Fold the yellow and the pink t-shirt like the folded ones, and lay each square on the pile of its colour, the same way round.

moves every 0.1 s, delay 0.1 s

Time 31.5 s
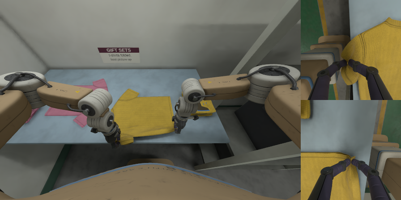C552 R539643308500600497500497400000t500492646i500508647e585549303 L459637292500600500500500600000t500500644i500484645e411550302 E500552

R500494503497500500500 L500484510e501476503
R500494503497500500500 L500486511e500477502
R500494503497500500500 L500487512e503476502
R500494504496500500500e494491502 L501487514e501476502
R501495505496500500500e492489503 L501488515498500500500e501481500
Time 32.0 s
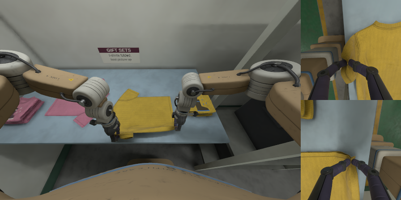C552 R539640310500600490500490400000t500492646i500508647e584546304 L459630298500600500500500600000t500500644i500484645e412537303 E500552

R501495507496500500500 L500489517
R500495507495501500500 L500489519498500500500
R500495507495500500500 L500489520498500500500e502484500
R500496507495500500500 L500490521498500500500e507484500
R501496507496500500500 L500492522498501500500
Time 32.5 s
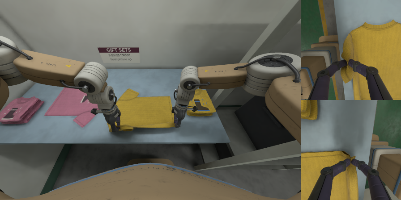C552 R539638314500598482500482402000t500492646i500508647e581543305 L459625307500600496500504600000t500500644i500484645e412531303 E500552

R501497507496500500500 L500495521498500500500
R500498506496500500500e485495501 L500497521498500500500
R500499506496500500500e483495501 L500500520498500500500
R501500506497500500500 L500503520498500500500
R501502506497500500500 L501506521498500500500
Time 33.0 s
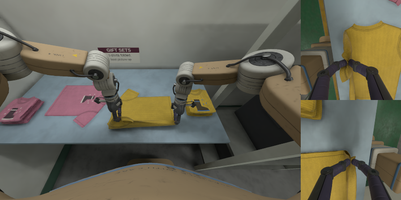C552 R539638318500596474500474404000t500492646i500508647e573542305 L459624320500600491500509600000t500500644i500484645e417529304 E500552

R501503506497500499500 L501508521498500500500
R500503505497500500500 L500509520
R500504503496500500500 L500509519499500500500
R500504503496500500500 L500510517498500500500
R500504502497500500500 L500511515
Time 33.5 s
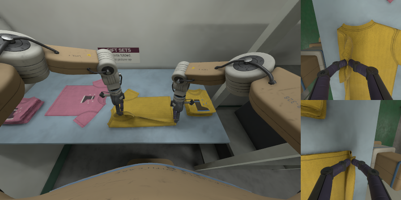C552 R539640321500595468500468405000t500492646i500508647e566545305 L459628330500599488500512599000t500500644i500484645e424533305 E500552

R501504501 L500512513499500500500
R501505499498500500500 L500514512
R501505499498500500500 L501515511
R501506499498500500500 L500516510500500500500
R501507499498500500500 L500518509499500500500
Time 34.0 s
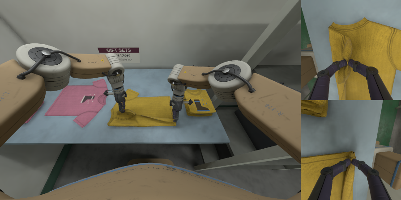C552 R539643323500593463500463407000t500492646i500508647e557549303 L459636338500599485500515599000t500500644i500484645e435540305 E500552

R500507499 L500519508
R500507497499500500500e493509496 L501518506e526528491
R501504496499500500500e498503499 L500512502e513517495
L500505499e503506498
L499500497500500500500e501502499
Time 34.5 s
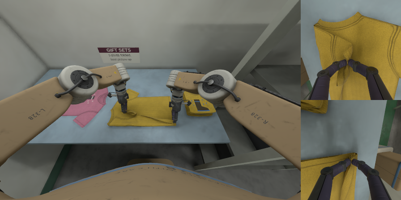C552 R538647323500592460500460408000t500492646i500508647e552554301 L459646343500599483500517599000t500500644i500484645e447552302 E500552

R501498497 Le501502499
hold
hold
hold
hold
hold
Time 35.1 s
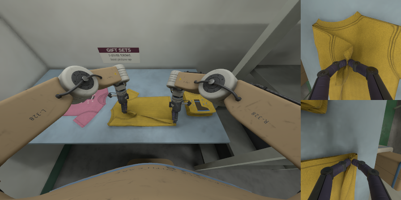C552 R539647323500592460500460408000t500492646i500508647e553553301 L459646343500599483500517599000t500500644i500484645e447552302 E500552

hold
hold
hold
R501498496 L499497495
R501498495
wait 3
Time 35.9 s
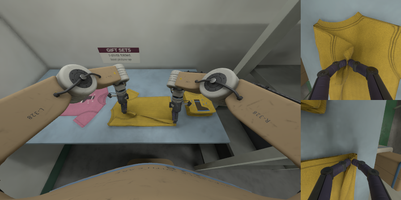C552 R539647322500592460500460408000t500492646i500508647e554553301 L459646342500599483500517599000t500500644i500484645e446551303 E500552

hold
Rt500523486i500465477 Lt500483489i500530485
R500497498501500500500t500509494i500482489 L500498497501500500500t500499496i500516493
Rt500491499i500506498 L500497498502500500500t500519501i500497500
R501497498501500500500t500483500i500517499 Lt500523502i500487502
R501497498502500500500t500482501i500520501 L499497498501500500500t500526502i500483503
R501497499t500490501i500514501 L499497497502500500500t500514501i500489502
R501497499i500505500 L499496497t500505501
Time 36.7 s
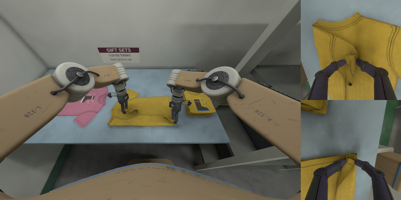C552 R539647323500593462500462407028t500477646i500521646e555552302 L459646343500599485500515599032t500524646i500476646e445550303 E500552

R500497498501500500500t500501500 L499496498
R501497498502500500500t500501500 L499497499501500500500t500499500
R502497499502500500500 L500497498502500500500
R501497499502500500500 L500496498502500500500
R500497498 Le501503499
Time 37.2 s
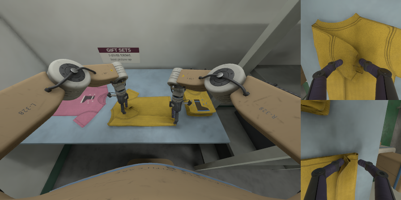C552 R539646324500593464500464407035t500474646i500525646e556550303 L459645343500599488500512599040t500529646i500472647e442548304 E500552

R501497498501500500500 L499498498501500500500
R501497498501500500500 L499498498502500500500
hold
hold
hold
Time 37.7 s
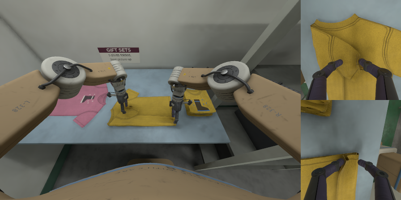C552 R539645324500594466500466406035t500474646i500525646e558549303 L459644344500600490501510600040t500529646i500472647e440547304 E500552

hold
R501496504504501500500 L499497501499500500500
R501494511508501500500 L499494506
R501492514510500500500 L500491508
R500490513510500500500 L500490507
R499488512510500500500 L499489506502500500500e510504497
